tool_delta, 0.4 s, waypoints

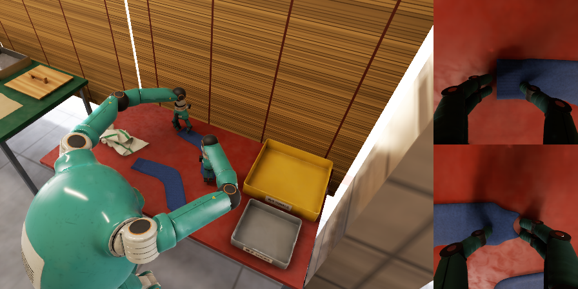R 9 1116 887, 0 100 7, -3 7 -100, 45, tips 0 -31 145, 12 31 146, -12 31 146. L -140 1111 1195, 5 100 -4, 82 -6 -57, 46, tips 0 32 146, 12 -31 147, -12 -31 147. Base. Camera 1135, 3 72 70, 100 -4 0

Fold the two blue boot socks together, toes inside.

R501501513500500500501t500500500i500500500m500500500 L500499516500500500499t500500500i500500500m500500500 B500500500
